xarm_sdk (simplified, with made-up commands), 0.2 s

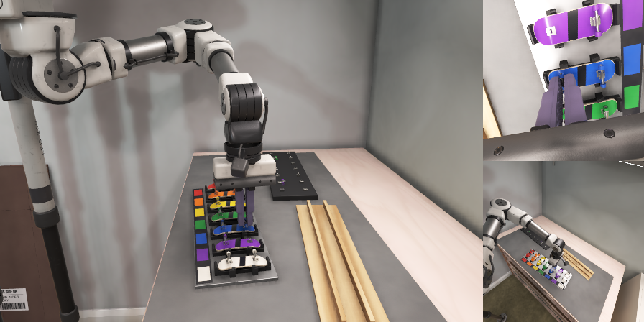R 594 -128 50, 0 -1 -100, -100 0 0, 5. Base. Camera 500 -749 375, 13 94 -31, 99 -15 -2
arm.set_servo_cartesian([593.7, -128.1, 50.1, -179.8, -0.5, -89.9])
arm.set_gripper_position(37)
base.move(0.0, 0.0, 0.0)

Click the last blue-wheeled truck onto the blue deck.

arm.set_servo_cartesian([593.7, -128.1, 41.1, -179.9, -0.5, -89.9])
arm.set_gripper_position(4)
base.move(-0.1, -0.2, 0.0)
